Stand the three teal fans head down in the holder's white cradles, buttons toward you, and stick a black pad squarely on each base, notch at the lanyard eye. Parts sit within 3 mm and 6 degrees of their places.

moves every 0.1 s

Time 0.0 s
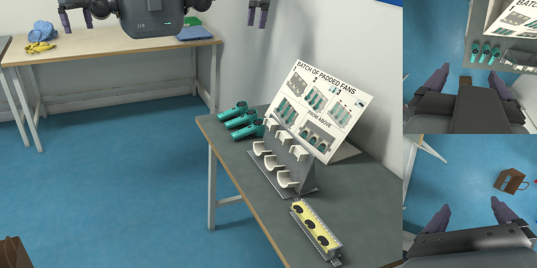C534 R379593574510599488446495416094e316531635 L561600616493598484535487407094e562533703

hold
B501499503
B504496511
B508492521
B512489531
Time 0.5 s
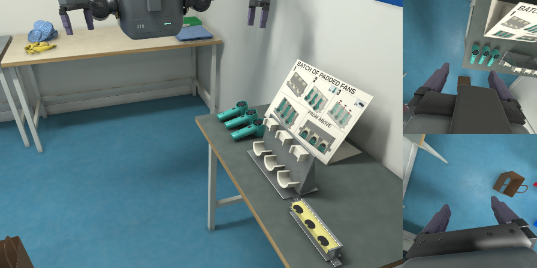C534 R382593569511599488450495414094e317531629 L562600619493598483539487409094e560533705

B516485541
B519482550
B522480558
B525478565
B527476570
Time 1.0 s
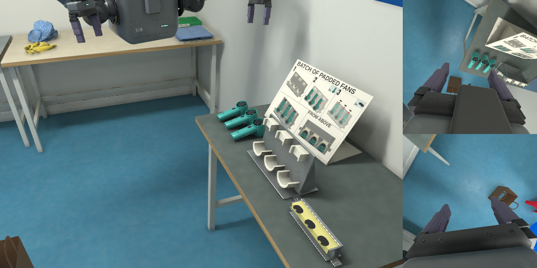C534 R401593544513599491470495405094e323531591 L566600633497598482558487420094e546533716

B528475574
B529474576
B530473577
B530473577
B529474575
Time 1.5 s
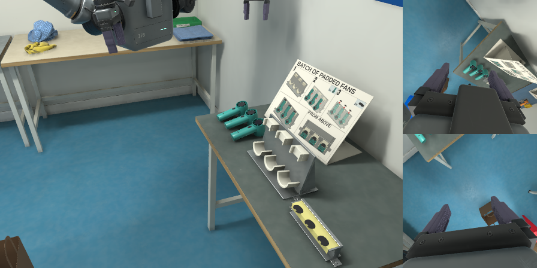C534 R434593518515599495499495400094e345531541 L565600651502598482579487440094e522533725

B528476571
B526478566
B523479561
B520481554
B517484545
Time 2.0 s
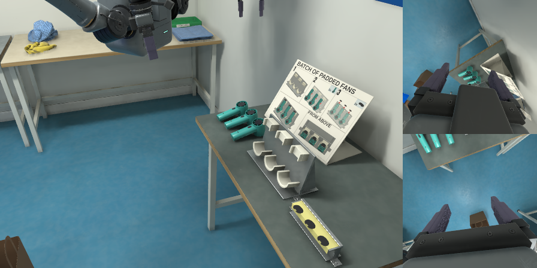C534 R464593506516599499522495403094e375531506 L561600666507598483591487461094e501533727

B514487536
B510491526
B505495516
B502498506
hold
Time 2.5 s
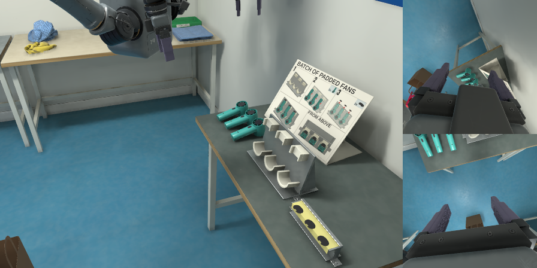C534 R474593504516599500529495404094e387531495 L560600670508598484594487467094e494533727

hold
hold
hold
hold
R502501498501500499500
R504503495502501497500
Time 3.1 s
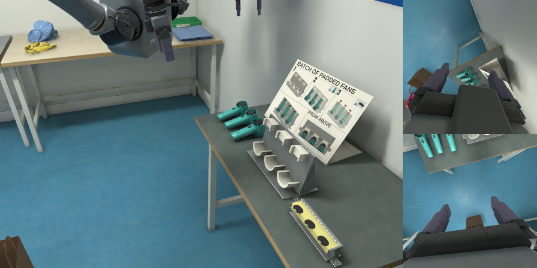C534 R475594503517598501529496404094e387532494 L560600670508598484593487467094e494533727

R506505491502502496500
R508508488503502494500
R511511486505503493500e494522486
R513515485505503492500e495525485
R516518484506503491500e496531481
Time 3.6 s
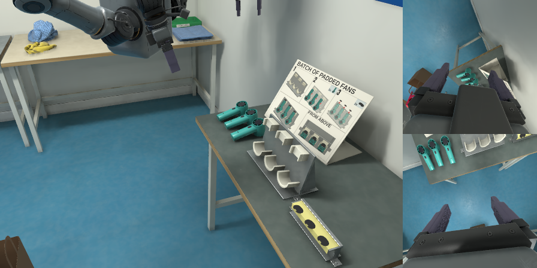C534 R481600496530595508524501403094e385542487 L560600670508598484593487467094e494533727

R520522484507504490500
R523526485507504490500
R527531489507504491500e507543478
R530535492507504491500e513546479
R534538498506503492500e516547479
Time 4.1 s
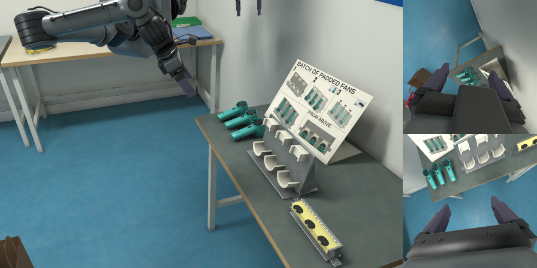C534 R495617490547586519518512402094e388565475 L560600670508598484593487467094e494533727

R537541504506502493500e523547481
R539543511505501494500e528545484
R541543518504501495500e533544486
R541544525503500497500e537540490
R540542531502498498500e541533493
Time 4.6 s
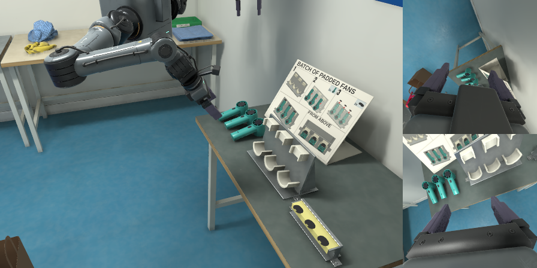C534 R517640499554580526519519404094e405590467 L560600670508598484593487467094e494533727

R539539536500497498500e542529496
R535537539498497499500e546529500
R531534542497496499500e545523503
R527531541495496499500e544516505
R522527538494495499500e540512506
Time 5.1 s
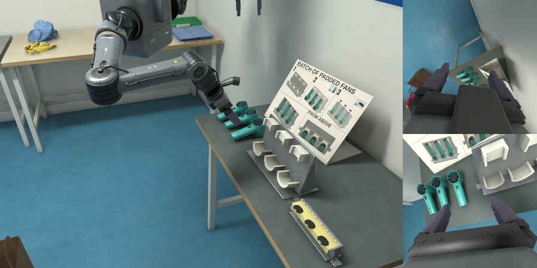C534 R535660522553581526526513404094e430604468 L560601670508598484594487467094e494533727

R518524535494495499500e539510509
R515520532494496499500e533507508
R512517527494496499500e529504508
R509513522495496500500e525502507
R506510517496497500500e520502507
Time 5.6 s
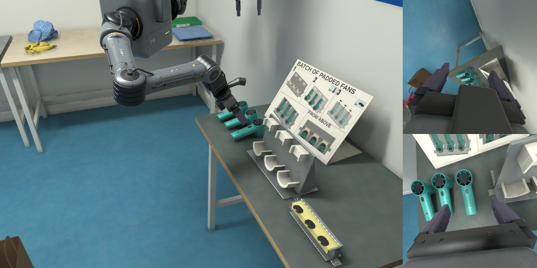C534 R541669537552583522534503406094e448607472 L560601670508598484593487467094e494533727

R504507512496498499500e514500505
R502505507
R501502503
hold
hold
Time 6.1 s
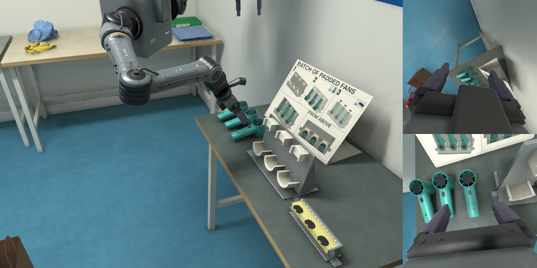C534 R542671540553583520535500406094e452607474 L560600670508598484593487467094e494533727

R502503500500500500468
R505508501
R510515504501499501500
R514521506
R519527506501500500500
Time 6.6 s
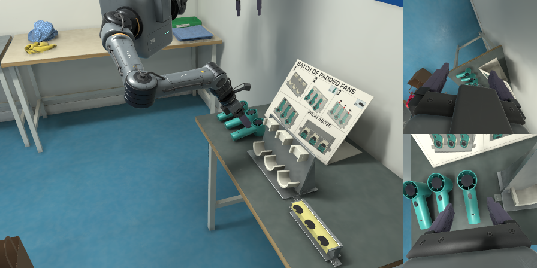C534 R548679541551583521536501407070e455611476 L560600670508598484593487467094e494533727

R520532507501500500500
R519530507
R515525506
R510516504
R505509503500500500463
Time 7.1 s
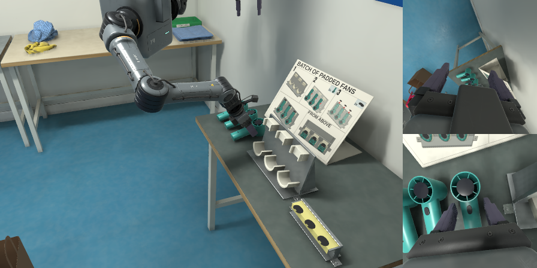C534 R556692545551583522536502407062e462618483 L560600670508598484593487467094e494533727

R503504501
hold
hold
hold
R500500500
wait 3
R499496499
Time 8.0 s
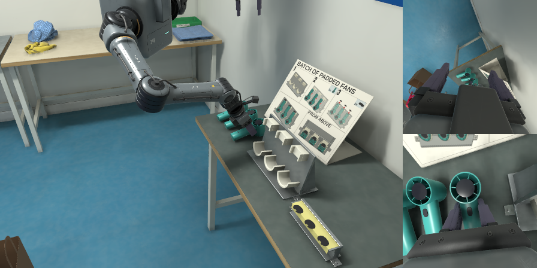C534 R556693545551583522536502407038e463619484 L560600670508598484593487467094e494533727

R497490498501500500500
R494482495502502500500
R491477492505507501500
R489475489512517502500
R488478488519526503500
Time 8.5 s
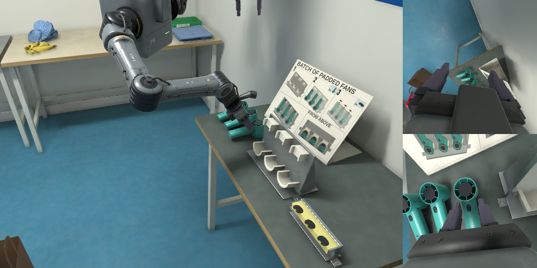C534 R553683541553582523523512403040e457616479 L560600670508598484593487467094e494533727

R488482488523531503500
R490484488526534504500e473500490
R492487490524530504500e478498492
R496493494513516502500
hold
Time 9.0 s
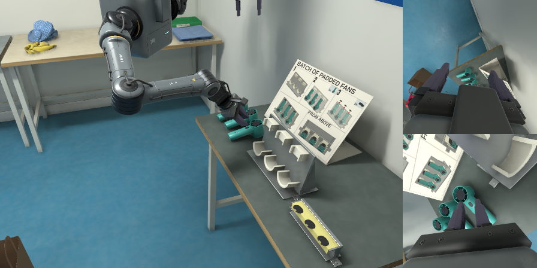C534 R548675536560576525473548417025e445615474 L560600670508598484593487467094e494533727

hold
R498497501499499500537
R495495501497497499500
R493497502491490498500
R493500505485484498500
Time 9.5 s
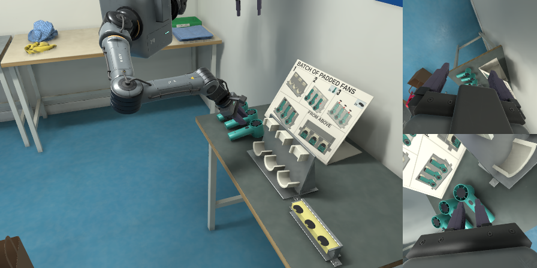C534 R546674536560577524480543412028e445614474 L560600670508598484593487467094e494533727

R494503507481478497500
R495506507478475496500
R497508505480476497500
R499507504484480498500
R501507503489487499500
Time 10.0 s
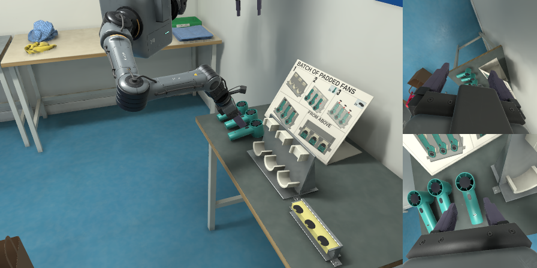C534 R544677539555581520522509403062e450613475 L560600670508598484593487467094e494533727

R502506502494493499500
hold
R500501500
hold
hold
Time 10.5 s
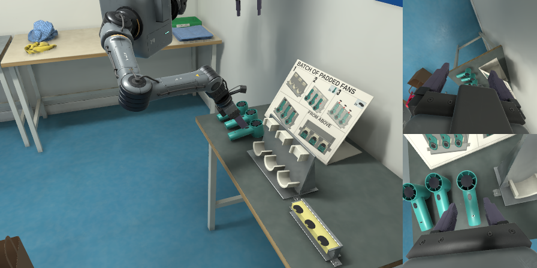C534 R544679540555581519528504404062e451613475 L560600670508598484593487467094e494533727

R503503501
R506508502499500501500
R510515504
R514521505499500501500
R515525505499500501500
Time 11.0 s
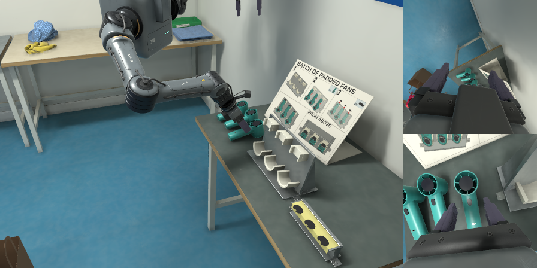C534 R549686542553583518528503404062e456616479 L560600670508598484593487467094e494533727

R515523505499500501500
R511517503
R507509502500500500463
R503504501
R501502500
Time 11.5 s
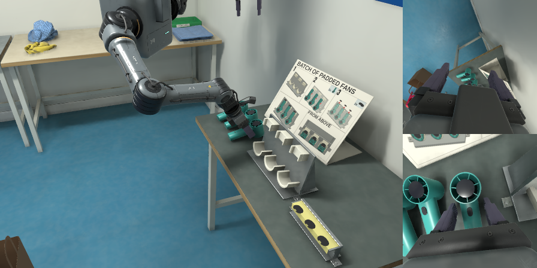C534 R554693543553583518528502404060e460620483 L560600670508598484593487467094e494533727

hold
hold
hold
hold
hold
R499495499
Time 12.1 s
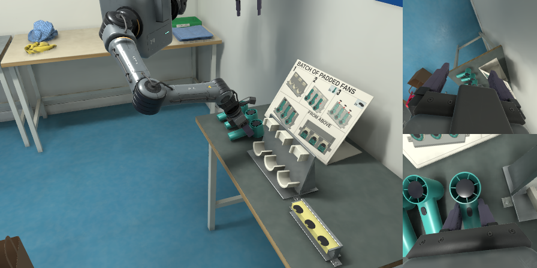C534 R554693543553583518528502404038e460620483 L560600670508598484593487467094e494533727

R497490498
R495483495502503500500
R492477492505507500500
R490475490512516500500
R490478488519525501500
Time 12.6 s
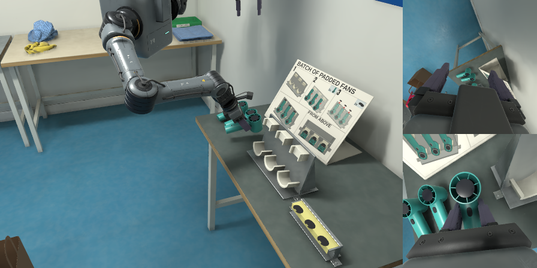C534 R550682539556581519510516402038e455617479 L560600670508598484593487467094e494533727

R491482488524530502500e475497489
R491484489526533502500
R492484488528533502500
R492485488529532502500
R492486487529531503500
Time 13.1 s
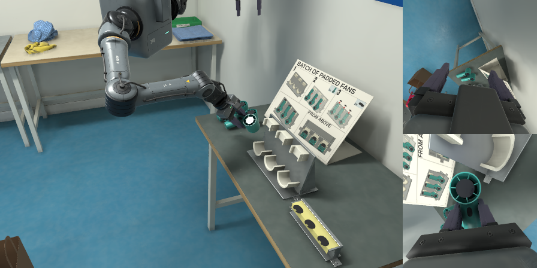C534 R545674532564574522453560435038e440617474 L560600670508598484593487467094e494533727

R492487485529530503500
R493488484530530503500
R494490483531529503500
R496491482532528504500
R497492481533528504500
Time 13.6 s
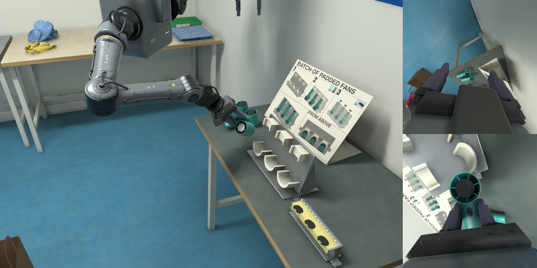C534 R542668523572565525431572511038e426615471 L560600670508598484593487467094e494533727

R499494480533527504500
R501496480533526504500e484494498
R503497479534525504500
R504499480535524505500
R505501479534523505500
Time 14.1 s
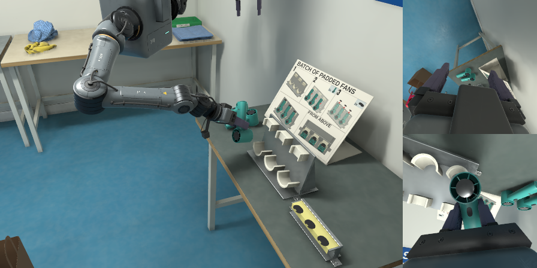C534 R543666512579555528448533579038e418613470 L560600670508598484593487467094e494533727

R506502479531521504500
R508503479525516503500
R508505481517510503500
R508505486509505502500
R506504491503502500500
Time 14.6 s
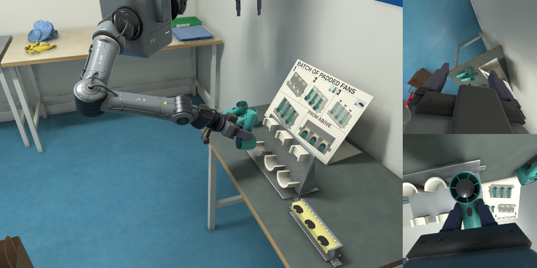C534 R547669502582550529467500594038e417616471 L560600670508598484593487467094e494533727

R503502496501501500500
hold
hold
R503500501
R507501502
